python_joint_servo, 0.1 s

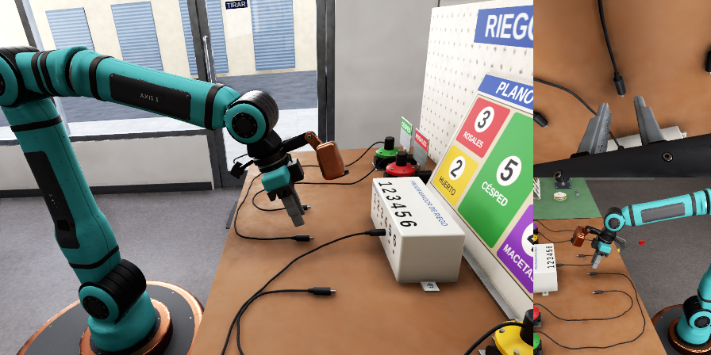R joints 17 -12 117 4 55 -11, 580 -150 62, 34 -5 -94, 14 99 0, 30. Camera 531 -771 425, -1 92 -40, 100 -2 -8
arm.servo_j([0.305, -0.207, 2.039, 0.068, 0.964, -0.191])
arm.gripper.move(0.030)

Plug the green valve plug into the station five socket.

arm.servo_j([0.304, -0.204, 2.045, 0.067, 0.957, -0.186])
